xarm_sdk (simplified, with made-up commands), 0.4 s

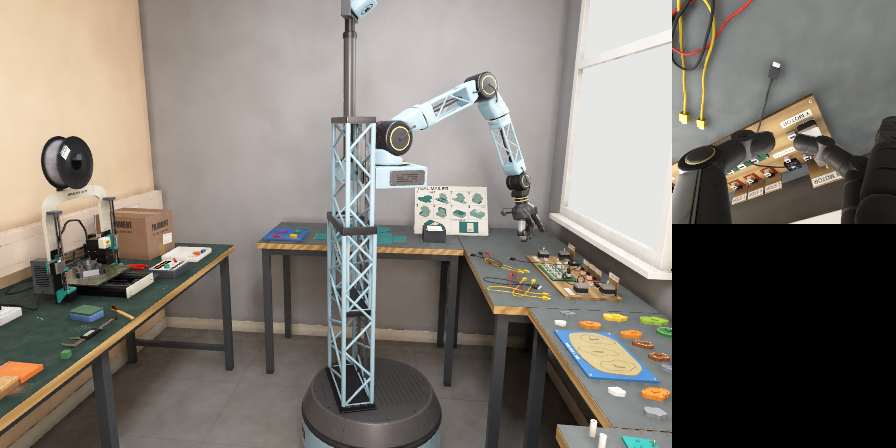R 769 90 106, 20 -11 -97, 76 64 8, 21, tips 0 -23 158, 30 123 158, 0 22 160, -30 124 157. Base. Camera -506 -1774 635, 19 96 -21, 98 -19 0
arm.set_servo_cartesian([769.4, 90.2, 106.2, 175.2, 12.2, 129.1])
arm.set_gripper_position(118)
arm.move_thumb(0.0, -22.7, 157.9)
arm.move_index(30.3, 123.2, 158.5)
arm.move_middle(0.0, 21.7, 160.2)
arm.move_ring(-30.3, 124.2, 157.1)
base.move(0.0, 0.0, 0.0)

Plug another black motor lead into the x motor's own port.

arm.set_servo_cartesian([723.1, 129.3, 45.5, 179.6, 0.5, 115.5])
arm.set_gripper_position(119)
arm.move_thumb(0.0, -23.0, 158.0)
arm.move_index(30.3, 124.9, 157.3)
arm.move_middle(0.0, 22.3, 160.5)
arm.move_ring(-30.3, 124.4, 156.9)
base.move(0.1, 0.0, 0.0)
